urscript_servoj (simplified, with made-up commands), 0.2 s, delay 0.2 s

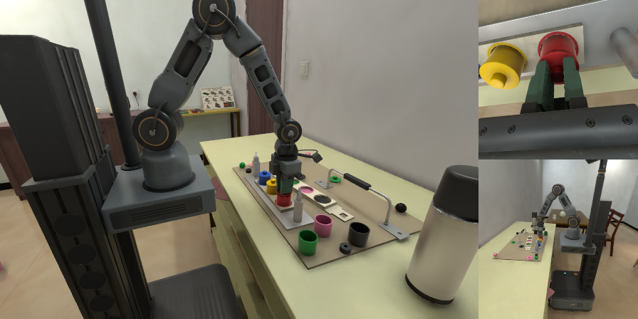R joints 17 27 126 0 26 -16, 402 -103 839, 0 0 -100, 0 -100 0, 15. Torso joints 486. Base. Camera 90 -632 1181, 28 89 -37, 95 -31 -4
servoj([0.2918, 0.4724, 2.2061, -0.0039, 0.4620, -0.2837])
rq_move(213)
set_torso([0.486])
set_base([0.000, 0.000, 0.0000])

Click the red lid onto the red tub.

servoj([0.2924, 0.5188, 2.1957, -0.0041, 0.4275, -0.2845])
rq_move(231)
set_base([0.000, 0.000, -0.0001])
